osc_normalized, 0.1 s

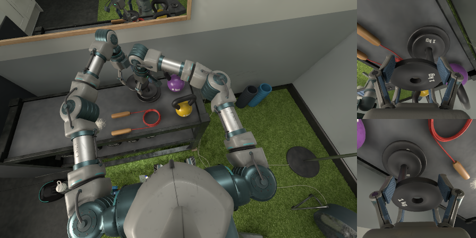R 573 60 996, 11 11 -99, -71 70 0, 80. L 648 138 1000, -11 -10 -99, 72 -69 -1, 80. Base. Head -12 66. Camera 95 -30 1589, 39 -7 -92, -20 -98 -1

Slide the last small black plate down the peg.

[-0.002, 0.029, -0.001, -0.010, -0.001, 0.000, -0.62, -0.002, 0.029, -0.003, -0.010, -0.001, 0.000, -0.62, 0.021, -0.018, -0.001, 0.000, 0.000]
